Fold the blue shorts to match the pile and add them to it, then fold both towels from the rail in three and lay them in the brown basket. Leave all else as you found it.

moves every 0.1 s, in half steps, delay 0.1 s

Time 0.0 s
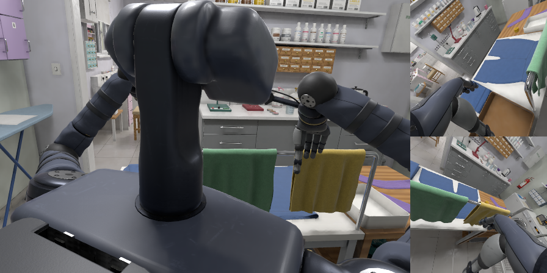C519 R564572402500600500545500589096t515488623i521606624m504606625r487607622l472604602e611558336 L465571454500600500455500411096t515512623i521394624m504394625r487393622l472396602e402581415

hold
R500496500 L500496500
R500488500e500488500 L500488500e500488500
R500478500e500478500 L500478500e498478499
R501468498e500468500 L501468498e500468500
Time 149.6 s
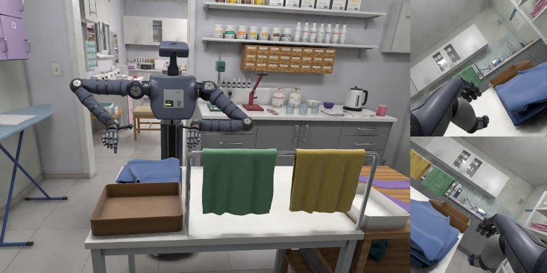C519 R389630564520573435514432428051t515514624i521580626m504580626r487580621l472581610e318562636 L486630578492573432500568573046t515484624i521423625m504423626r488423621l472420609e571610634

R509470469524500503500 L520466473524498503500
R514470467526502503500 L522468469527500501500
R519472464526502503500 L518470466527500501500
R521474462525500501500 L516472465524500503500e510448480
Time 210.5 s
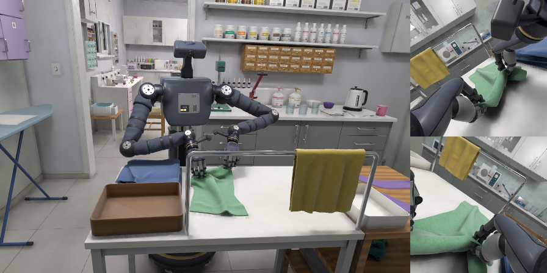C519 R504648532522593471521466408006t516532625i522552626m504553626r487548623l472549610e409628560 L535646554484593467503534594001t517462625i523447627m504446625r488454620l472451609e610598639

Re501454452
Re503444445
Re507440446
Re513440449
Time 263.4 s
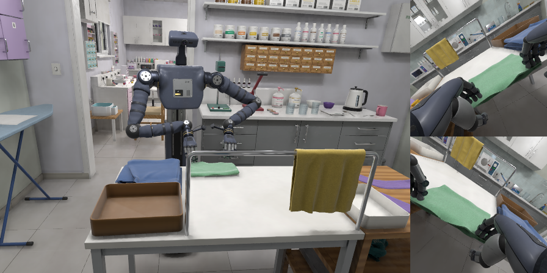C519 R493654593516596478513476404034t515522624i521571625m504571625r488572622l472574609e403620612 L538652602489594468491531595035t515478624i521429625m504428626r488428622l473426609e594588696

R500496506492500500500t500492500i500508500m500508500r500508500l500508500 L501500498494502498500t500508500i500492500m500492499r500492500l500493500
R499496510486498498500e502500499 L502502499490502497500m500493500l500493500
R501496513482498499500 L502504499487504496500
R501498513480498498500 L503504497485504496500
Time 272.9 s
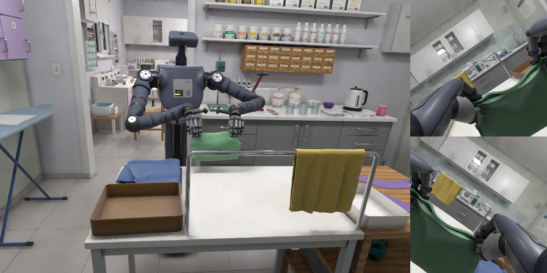C519 R497607566519580443515440422004t517536625i523553627m504555626r488545621l472549609e408605593 L542608570491580440498560580003t515465625i521446626m503447626r488455620l473451609e597584682

R502458480506500500500e509480482 L502458480506502500500
R501462482506500500500 L501464482
R503468484 L503470484504500501500
R501478488502500501500 L501478488
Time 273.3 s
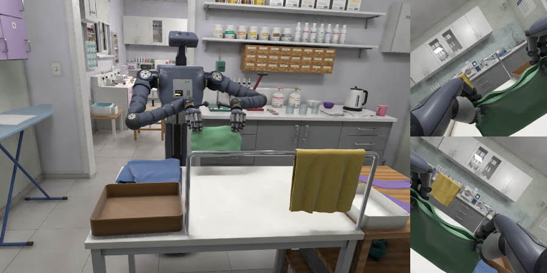C519 R497599561519582446515444419004t517536625i523553627m504555626r488545621l472549609e410600589 L542599566491582444499557582003t515465625i521446626m503447626r488455620l473451609e598580676

R500488494 L502486494502500501500
R499494498 L501492498
hold
L500500500
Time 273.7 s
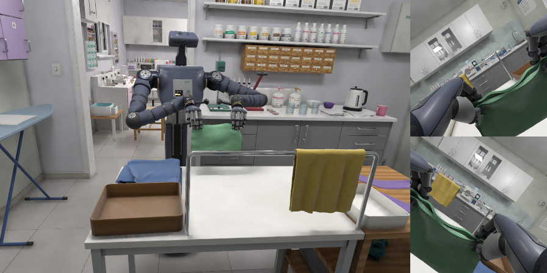C519 R498596560519583447515444418004t517536625i523553627m504555626r488545621l472549609e411599588 L543596564490583445499555583003t515465625i521446626m503447626r488455620l473451609e599578674

hold
hold
hold
hold
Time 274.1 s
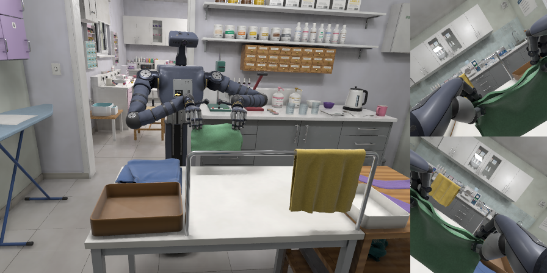C519 R498596560519583447515444418004t517536625i523553627m504555626r488545621l472549609e411599588 L543597564490583445499555583003t515465625i521446626m503447626r488455620l473451609e599578673

hold
hold
hold
hold
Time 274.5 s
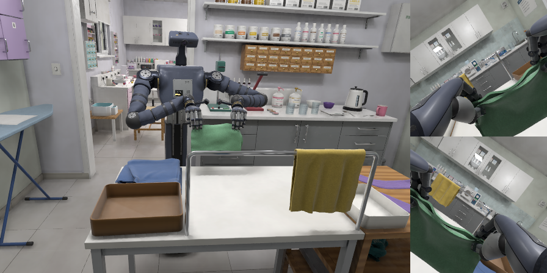C519 R498596560519583447515444418004t517536625i523553627m504555626r488545621l472549609e411599588 L543597564490583445499555583003t515465625i521446626m503447626r488455620l473451609e599578673

hold
hold
B501500498
B507500489
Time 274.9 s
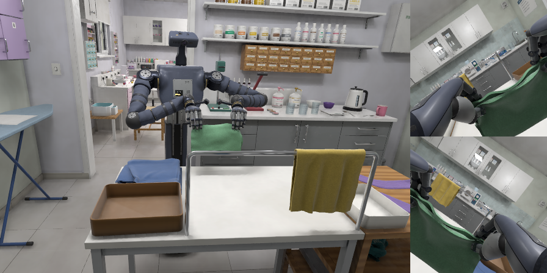C519 R498596560519583447515444418004t517536625i523553627m504555626r488545621l472549609e411599588 L543597564490583445499555583003t515465625i521446626m503447626r488455620l473451609e599578674

B517500474
R497504495502500501500 L498502493 B527499459
L497504489502500499500 B535498446
R496504491 L496504491 B542498437
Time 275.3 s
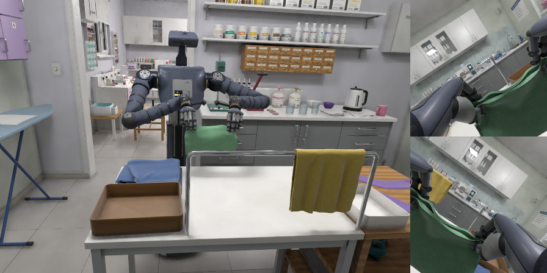C519 R488596550513583446508444417004t517536625i523553627m504555626r488545621l472549609e405599585 L533596550485583446506556583003t515465625i521446626m503447626r488455620l473451609e599578657

B546497433
B547497429
L498498501 B547497430
B545497434
